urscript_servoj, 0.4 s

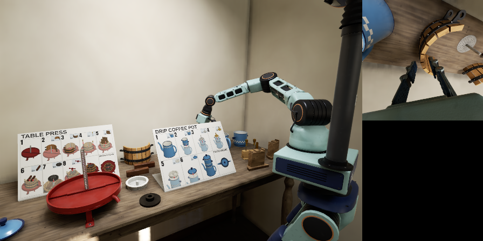R joints -135 -68 -114 86 -71 51 19, 684 -44 116, 33 10 -94, -27 96 1, 40. Torso joints 389. Base. Camera -160 884 481, 72 -67 -19, -68 -73 -1
servoj([-2.3519, -1.1852, -1.9850, 1.4982, -1.2413, 0.8826, 0.3297])
rq_move(181)
set_torso([0.389])
set_base([0.000, 0.000, 0.0000])

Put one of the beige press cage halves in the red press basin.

servoj([-2.3725, -1.2110, -2.0053, 1.4775, -1.2600, 0.8662, 0.3335])
rq_move(255)
set_base([0.000, 0.000, 0.0003])
